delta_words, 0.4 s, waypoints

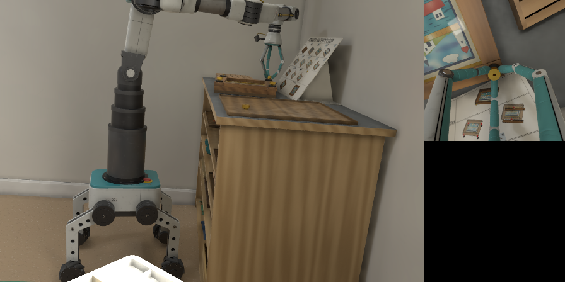R 287 147 2030, 0 100 0, 80 0 59, 18, tips 0 -15 199, 14 7 199, -14 8 199. Base. Camera 1016, 2 23 97, 100 -8 0

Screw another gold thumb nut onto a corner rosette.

R right 1 down 1 cw 55 close 15t500514495i484490493m515487493 B500500500
